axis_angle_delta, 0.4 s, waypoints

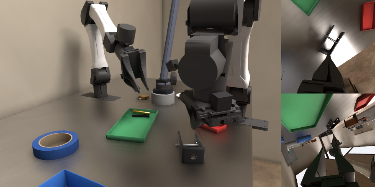R 255 48 973, 55 75 -36, -75 64 18, 27. L 372 248 939, -16 -8 -98, -72 69 5, 0. Camera 820 379 1135, -83 -50 -26, -51 86 -1

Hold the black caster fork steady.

right position: 0.0 0.0 0.0
left position: 0.3 0.5 -1.1; rotation: 0.21 -0.38 -0.90 6.4; gripper: 7.5
